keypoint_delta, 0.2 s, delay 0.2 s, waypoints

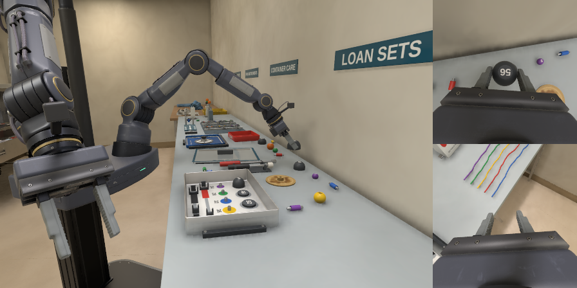R -173 194 294, 44 79 -44, -71 0 -70, 51. L 322 265 1042, 59 80 -8, -13 0 -99, 55. Base. Camera 366, -1 24 97, 100 3 0

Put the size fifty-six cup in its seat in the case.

R499499499 L476499456495501501500501481 B500500500
